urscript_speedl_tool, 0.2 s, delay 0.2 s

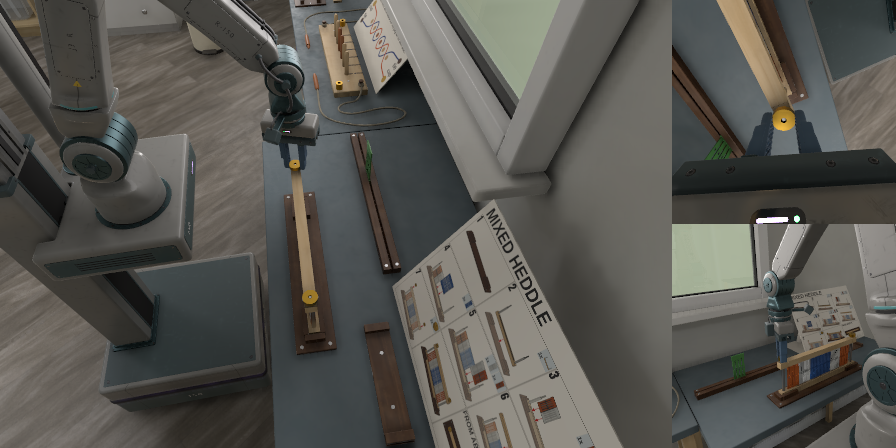R -98 635 665, 1 100 0, -98 1 18, 25. Camera 790, -1 79 61, 100 1 0

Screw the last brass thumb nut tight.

speedl(in_tool([0.000, 0.001, 0.004, 0.01, 0.00, 2.26]), a=5)
rq_move(255)
